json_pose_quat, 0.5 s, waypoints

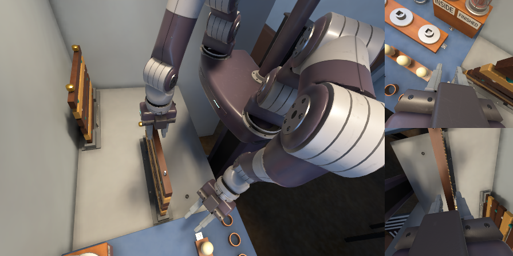R 353 95 1050, 2 0 -100, 100 0 2, 35. L 291 361 965, 60 25 -76, 39 -92 0, 34. Base. Camera 433 435 1522, -33 -55 -76, -93 30 19
{"right": {"position": [0.353, 0.095, 1.050], "rotation": [0.004, 0.708, 0.706, 0.007], "gripper": 0.035}, "left": {"position": [0.291, 0.361, 0.965], "rotation": [0.068, -0.919, -0.186, -0.342], "gripper": 0.034}, "base": [0.000, 0.000, 0.000]}

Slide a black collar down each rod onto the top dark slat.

{"right": {"position": [0.378, 0.013, 1.081], "rotation": [0.003, 0.780, 0.626, 0.001], "gripper": 0.032}}
